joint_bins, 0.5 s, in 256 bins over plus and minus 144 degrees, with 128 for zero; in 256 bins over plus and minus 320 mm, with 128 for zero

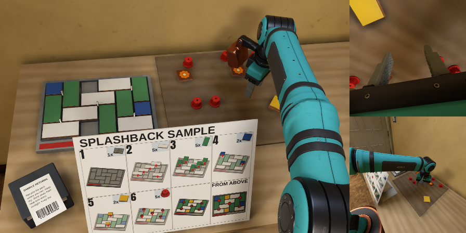R joints 24 8 97 0 74 -57, 679 -279 96, 1 0 -100, -54 84 0, 57. Base. Camera 111 231 884, 54 -24 -81, -32 -95 6

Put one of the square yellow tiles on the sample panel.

133 129 128 128 127 119 132 128 128 128
